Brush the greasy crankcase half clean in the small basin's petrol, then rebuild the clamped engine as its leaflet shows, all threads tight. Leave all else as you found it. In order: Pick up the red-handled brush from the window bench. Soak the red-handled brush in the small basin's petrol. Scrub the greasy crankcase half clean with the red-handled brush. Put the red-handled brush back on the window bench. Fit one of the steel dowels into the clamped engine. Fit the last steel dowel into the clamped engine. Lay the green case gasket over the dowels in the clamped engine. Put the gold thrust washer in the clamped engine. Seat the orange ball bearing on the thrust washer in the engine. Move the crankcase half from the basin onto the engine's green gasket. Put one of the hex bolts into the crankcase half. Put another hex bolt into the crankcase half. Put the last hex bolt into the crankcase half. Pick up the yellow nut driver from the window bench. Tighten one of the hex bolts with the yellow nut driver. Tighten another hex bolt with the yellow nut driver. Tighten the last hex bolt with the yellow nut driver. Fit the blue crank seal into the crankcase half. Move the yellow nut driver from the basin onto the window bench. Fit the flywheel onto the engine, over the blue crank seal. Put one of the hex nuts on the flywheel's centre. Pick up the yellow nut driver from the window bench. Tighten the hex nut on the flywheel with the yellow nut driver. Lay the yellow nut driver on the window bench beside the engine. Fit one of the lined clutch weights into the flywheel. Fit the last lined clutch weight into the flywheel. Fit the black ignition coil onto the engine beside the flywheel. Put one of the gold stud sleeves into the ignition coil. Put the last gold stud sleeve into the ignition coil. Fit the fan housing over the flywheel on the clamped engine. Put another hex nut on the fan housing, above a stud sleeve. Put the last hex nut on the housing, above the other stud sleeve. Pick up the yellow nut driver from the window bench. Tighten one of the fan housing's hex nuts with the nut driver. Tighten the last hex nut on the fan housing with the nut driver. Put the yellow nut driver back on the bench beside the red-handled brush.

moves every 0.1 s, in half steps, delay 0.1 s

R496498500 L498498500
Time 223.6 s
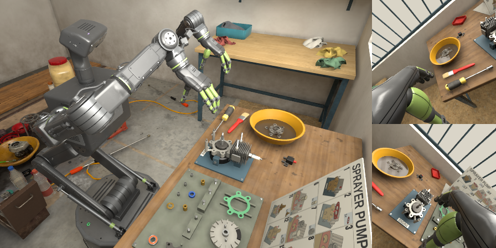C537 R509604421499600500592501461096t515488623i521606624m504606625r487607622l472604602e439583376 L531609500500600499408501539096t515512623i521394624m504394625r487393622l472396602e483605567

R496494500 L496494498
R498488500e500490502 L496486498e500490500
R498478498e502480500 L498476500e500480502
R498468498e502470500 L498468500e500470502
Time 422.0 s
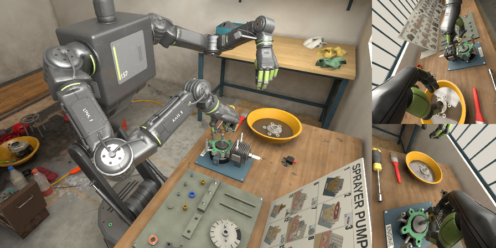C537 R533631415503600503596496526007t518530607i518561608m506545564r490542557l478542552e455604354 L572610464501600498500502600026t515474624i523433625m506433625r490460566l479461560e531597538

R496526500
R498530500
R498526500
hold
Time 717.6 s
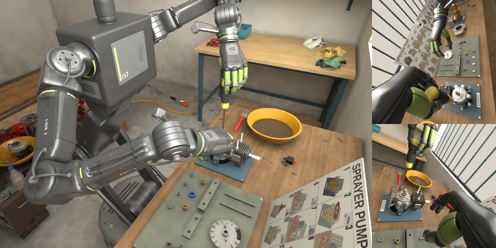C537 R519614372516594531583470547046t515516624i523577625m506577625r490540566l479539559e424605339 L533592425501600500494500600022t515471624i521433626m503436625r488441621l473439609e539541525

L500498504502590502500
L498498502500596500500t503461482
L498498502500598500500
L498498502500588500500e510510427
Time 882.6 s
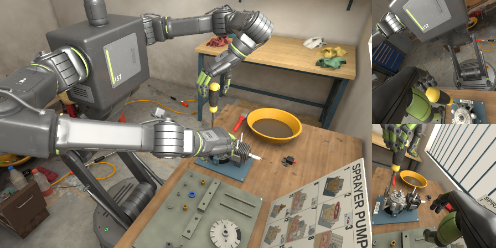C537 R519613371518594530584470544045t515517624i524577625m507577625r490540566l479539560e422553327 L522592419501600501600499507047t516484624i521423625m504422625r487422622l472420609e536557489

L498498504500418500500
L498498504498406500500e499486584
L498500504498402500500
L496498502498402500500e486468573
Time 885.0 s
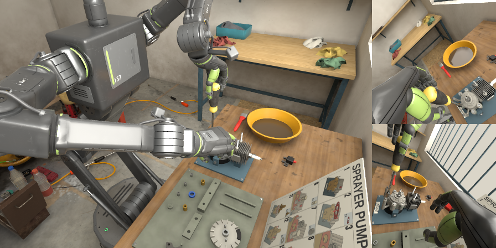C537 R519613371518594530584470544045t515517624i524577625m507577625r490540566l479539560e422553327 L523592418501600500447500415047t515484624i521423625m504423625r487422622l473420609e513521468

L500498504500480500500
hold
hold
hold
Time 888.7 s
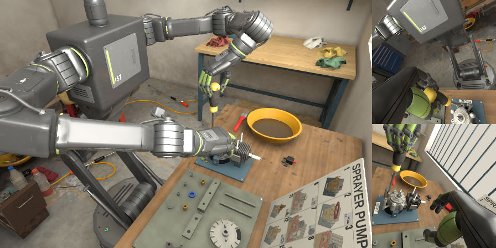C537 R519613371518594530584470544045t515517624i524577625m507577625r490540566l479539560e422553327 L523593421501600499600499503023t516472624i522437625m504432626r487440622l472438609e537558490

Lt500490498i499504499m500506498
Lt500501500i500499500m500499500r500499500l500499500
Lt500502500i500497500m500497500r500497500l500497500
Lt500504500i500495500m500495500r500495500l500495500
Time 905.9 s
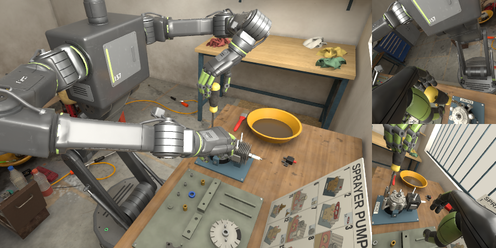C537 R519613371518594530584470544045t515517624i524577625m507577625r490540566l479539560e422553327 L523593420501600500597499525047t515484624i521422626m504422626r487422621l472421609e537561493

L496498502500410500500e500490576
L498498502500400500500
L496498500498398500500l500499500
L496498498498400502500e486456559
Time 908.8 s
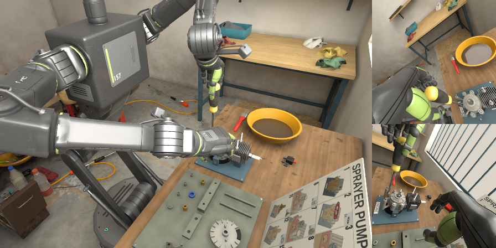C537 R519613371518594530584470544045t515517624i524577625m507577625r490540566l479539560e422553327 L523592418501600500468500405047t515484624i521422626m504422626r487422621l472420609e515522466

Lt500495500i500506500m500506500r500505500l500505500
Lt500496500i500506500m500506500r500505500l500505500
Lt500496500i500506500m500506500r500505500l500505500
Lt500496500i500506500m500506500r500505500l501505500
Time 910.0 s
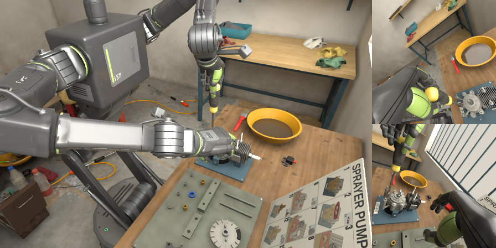C537 R520613371518594530584470544045t515517624i524577625m507577625r490540566l479539560e422553327 L523593419501600500467500405023t516473624i522435626m504434626r487441621l473439609e515523466

L500498504500562500500e498482520
L498498504500584500500
L498498504500598502500t502470489
L500500504500604502500t503466486i498521492m501512495e518488564
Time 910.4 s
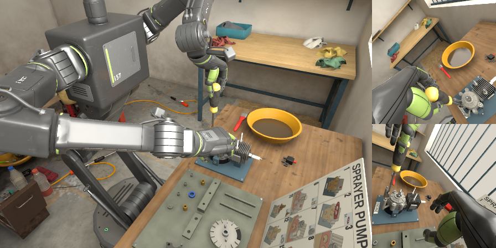C537 R519613371518594530584470544045t515517624i524577625m507577625r490540566l479539560e422552327 L523592418501600501430501428023t516473624i522436626m504434626r487442621l473439609e515519471

L500500504500604500500t503463484i498523491m501514495
L498500504500604500500t504461482i498524490m500514494
L496500504500606502500e533516592
L496500504500606502500
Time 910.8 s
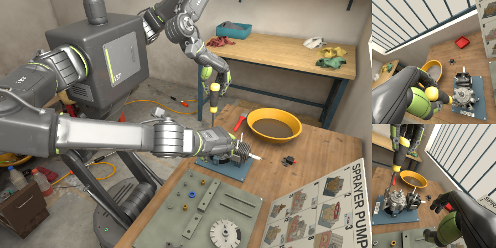C537 R519613371518594530584470544045t515517624i524577625m507577625r490540566l479539560e422553327 L523592419501600501400501500022t516472624i523436626m504434626r487442621l473439609e520518487

L498500504500598500500
L499500506498580500500e522536577
L499500506498556502500
L498500504500528502500
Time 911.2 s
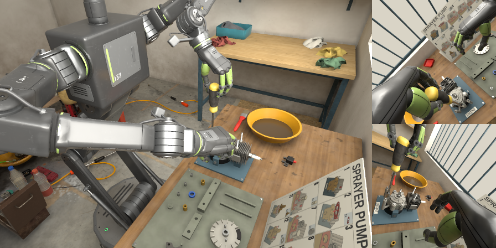C537 R520613371518594530584470544045t515517624i524577625m507577625r490540566l479539560e422553327 L522592419502600500426501567022t516472624i523436626m503434625r487442621l473439609e526525507

Lt502467486i497521491m502513495
L498500500500500500500t501474490i497518493m502511496
hold
hold
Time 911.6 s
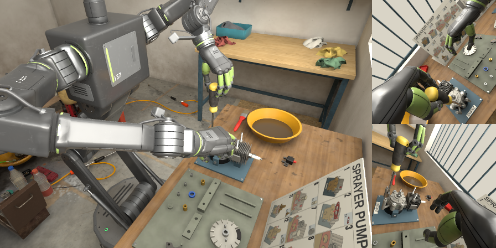C537 R519613371518594530584470544045t515517624i524577625m507577625r490540566l479539560e422553327 L522592419502600500435501576023t516473624i521435625m504434626r487442621l473439609e527527510

L500500504500522500500
L500500504500548500500
L499500506500564502500t501469488i500520493m501512496
L499498506500572502500t502465485i499522491m501513495
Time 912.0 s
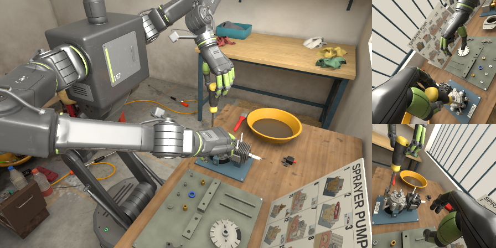C537 R519613371518594530584470544045t515517624i524577625m507577625r490540566l479539560e422553327 L522592419502600500449501586023t516473624i521435625m504434626r487442621l473439609e528530514

L500498504500576500500t503462482i499524490m501514494
L500498502498576500500t503462483e525576509
L500498502500580500500e533604491
L500498504500586500500
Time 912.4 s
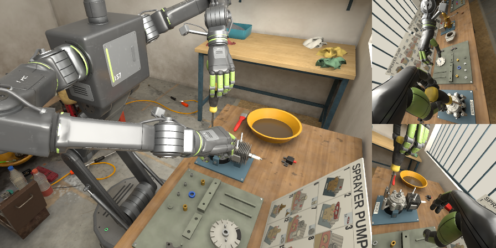C537 R520613371518594530584470544045t515517624i524577625m507577625r490540566l479539560e422553327 L522592419502600500503500600022t515472624i523436625m504434626r487442621l473439609e532542519

L500498504500590500500
L500498504500592498500
L500498504500592498500
L500498502500592500500
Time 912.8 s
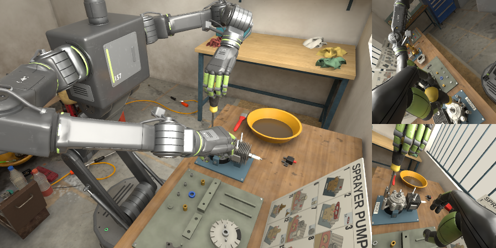C537 R520613371518594530584470544045t515517624i524577625m507577625r490540566l479539560e422553327 L523593420502600499565499576022t515472624i524436625m504434626r487442621l473439609e537557511

L500498502500588500500e500504418
L500498502500574498500
L500498504500554498500e495488449
L498498504500528500500t504466486i496521492m500514495
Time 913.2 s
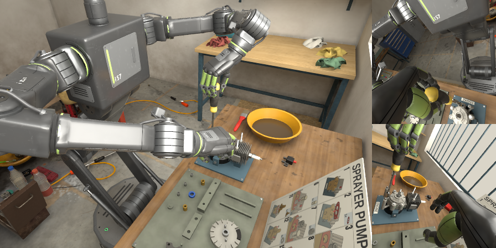C537 R520613371518594530584470544045t515517624i524577625m507577625r490540566l479539560e422553327 L523593420501600498598499522022t515472624i524436625m504434626r487442621l473439609e537559495

Lt503473491i496517494m500511496
L500498504
hold
Lt501482494i499512496m501507497
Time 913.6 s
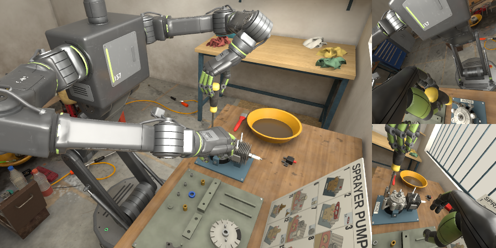C537 R519613371518594530584470544045t515517624i524577625m507577625r490540566l479539560e422553327 L523593420501600498600500510023t515473624i521435625m503434626r487442621l473439609e537558492

Lt500496499i500503499m500502499
Lt500501500i500499500m500498500r500498500l500498500
Lt500503500i500497500m500496500r500496500l500496500
Lt500506500i500494500m500494500r500491500l500491500
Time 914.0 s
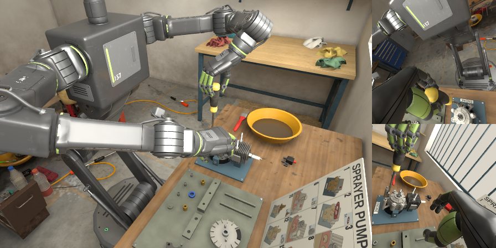C537 R519613371518594530584470544045t515517624i524577625m507577625r490540566l479539560e422553327 L523593420501600498600499510026t515475624i521434625m503433626r487441621l473439609e537558492

Lt500512500i500487500m501488500r500487500l500487501
Lt500508500i500491500m501492500r500489500l500487500
Lt500503500m500497500r500490500l500491500
hold
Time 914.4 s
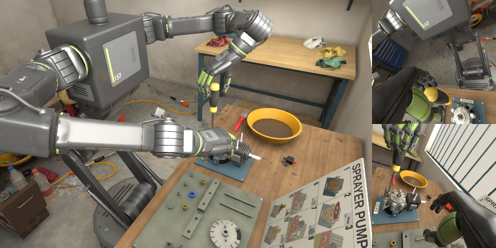C537 R519613371518594530584470544045t515517624i524577625m507577625r490540566l479539560e422553327 L523593420501600498599499510047t515484624i521423626m504422626r487428621l472425610e537558492

Lm500501500
L500498504500498500500
L498498504500492500500
L498498502500480498500
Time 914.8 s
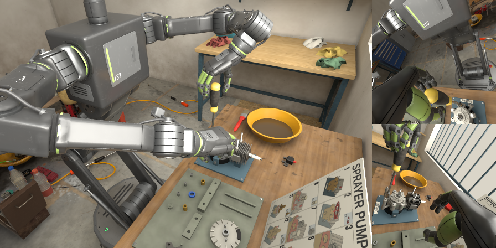C537 R519613371518594530584470544045t515517624i524577625m507577625r490540566l479539560e422553327 L523593420501600498599499511047t515484624i521422626m504423626r487422621l472421610e537558492

L498498502502452498500
L498498502502424500500e501492564
L496498502500406502500
L496498502498398500500
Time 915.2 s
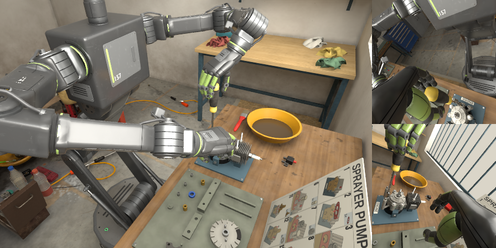C537 R520613371518594530584470544045t515517624i524577625m507577625r490540566l479539560e422553327 L523593420502600500593498537047t515484624i521422626m504423626r487422621l472421610e537557500

L496498500498398500500e488468573
L496498500498400502500e482448556
L496496498498408502500
L496498500498416502500e480444518
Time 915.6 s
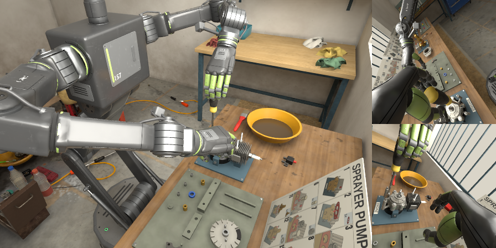C537 R520613372518594530584470544045t515517624i524577625m507577625r490540566l479539560e422553327 L522593419501600501533499594047t515484624i521422625m504423626r487422621l472421610e535549516

L498498500500418500500
L498498500500420500500
L498498500500418500500e483444468
L500498500500412500500
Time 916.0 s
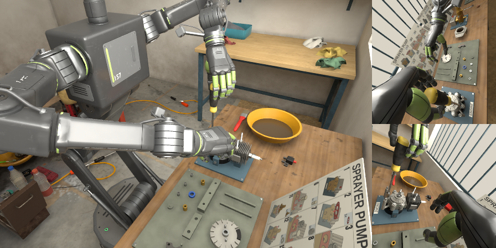C537 R519613371518594530584470544045t515517624i524577625m507577625r490540566l479539560e422553327 L522593419500600500471500596047t515484624i521422625m504423626r487422621l472421610e531537517

L500498502500406498500e479442431
L500498502500402498500
L500498500502398500500e472454401
L500498500502394500500
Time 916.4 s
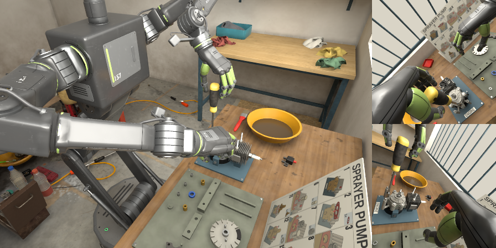C537 R520613371518594530584470544045t515517624i524577625m507577625r490540566l479539560e422553327 L522593419500600499416501555047t515484624i521422625m504423626r487422621l472421610e526525504

L500498502500394498500
L500498502500394498500e469488406
L500498504502394500500
L498498504502394502500
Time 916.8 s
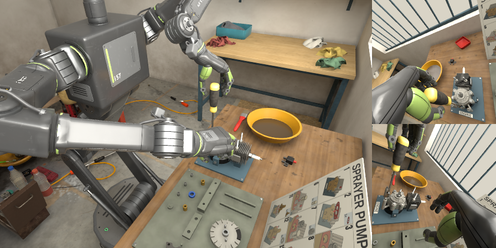C537 R519613371518594530584470544045t515517624i524577625m507577625r490540566l479539560e422553327 L523593418501600499402501478047t515484624i521422625m504423626r487422621l472421610e520519482

L498500504500394502500e478512435
L498498504500408500500e469498447
L498496504500426500500
L498496504500454500500
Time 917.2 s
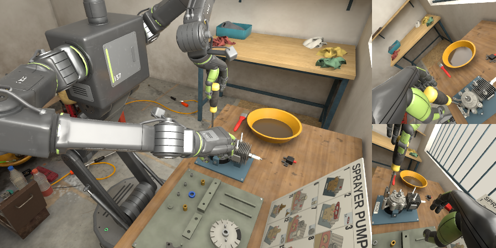C537 R520613371518594530584470544045t515517624i524577625m507577625r490540566l479539560e422553327 L523593418501600500446500416047t515484624i521422625m504423626r487422621l472421610e514520469

Le507514493
L500500504500498500500
hold
Lt500498500i500503500m500503500r500502500
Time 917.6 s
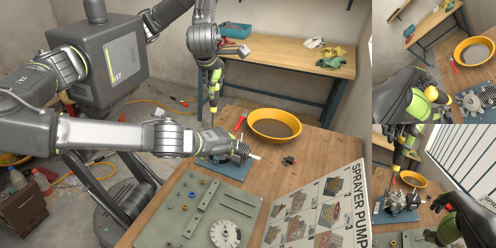C537 R520613371518594530584470544045t515517624i524577625m507577625r490540566l479539560e422552327 L523593419501600500464500407047t515484624i521422625m504423626r487422621l472421610e514522467

Lt500495500i500505500m500506500r500505500l500503500
Li500505500
Lt500496500i500505500m500506500r500505500l500503500
Lt500496500i500505500m500506500r500505500l500503500
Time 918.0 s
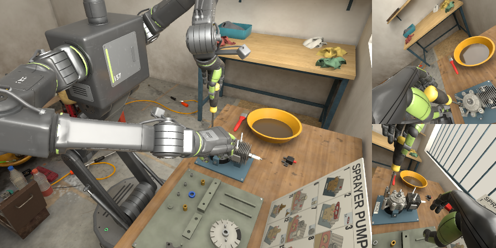C537 R519613371518594530584470544045t515517624i524577625m507577625r490540566l479539560e422553327 L523593418501600500464500407038t515480624i521427625m504428626r487426621l472423610e514522466

Li500505500m500506500r500505500l500503500
Lt500496500i500506500m500506500r500505500l500503500
Lt500501500i500506500m500501499r500505500l500504500
Li500503500m500500499r500505500l500504500
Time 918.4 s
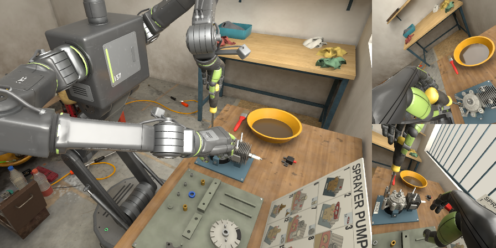C537 R519613371518594530584470544045t515517624i524577625m507577625r490540566l479539560e422553327 L523593419501600500464500407029t515478624i521433626m504434626r487433621l472426610e514522466

Lt501487497i500505498m500504498r500506500l500511500
Lt503471492i499512496m500509498
Lt503472492
Lt502472491i499515495m501510497
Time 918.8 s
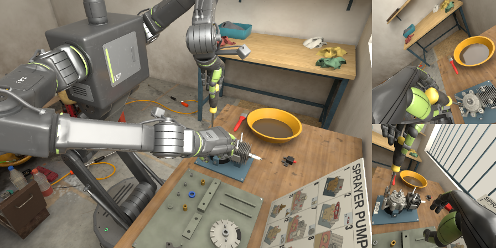C537 R519613371518594530584470544045t515517624i524577625m507577625r490540566l479539560e422553327 L523593418501600500464500407026t515476624i521435625m504435625r487439621l472437610e514522466

L498498502500516500500t502472490i500517494m501511495e490488499
L498498502500538500500e483474506
L498498504500560500500
L497498506500578500500
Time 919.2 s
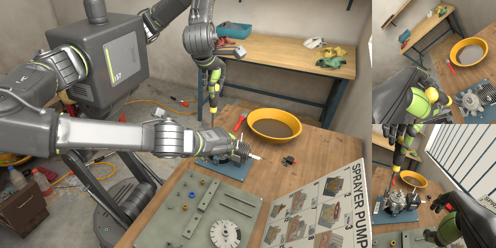C537 R520613371518594530584470544045t515517624i524577625m507577625r490540566l479539560e422552327 L523593418501600500451501413025t516474624i522435625m504434625r487440621l472439610e513519467

L497498506500586502500t502469489i499518494m501512496
L500498504500588500500t503465486i498520493m501513495
L498498504500578500500t503462483i498522491m500515494
L496498504500562500500t503461483m500515494
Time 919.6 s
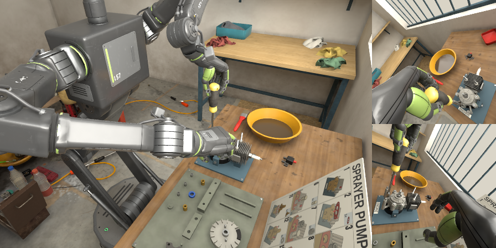C537 R519613371518594530584470544045t515517624i524577625m507577625r490540566l479539560e422552327 L523592419501600500409501459025t516474624i522435626m504434626r487440621l472439610e515516477

L498498502500536500500t503462483i499523491
L498498502500514500500
hold
hold
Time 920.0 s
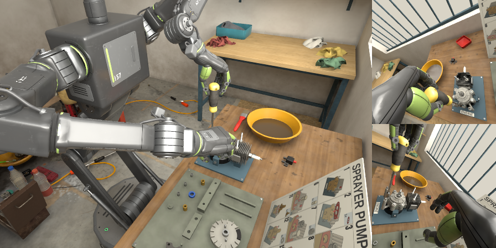C537 R520613371518594530584470544045t515517624i524577625m507577625r490540566l479539560e422553327 L522592419501600501401501489024t516473624i520434625m503434626r487440621l472439610e518516484

L500500504498524500500
L499500506500554502500
L499500508500576502500e525516573
L497500508500592502500e529526589
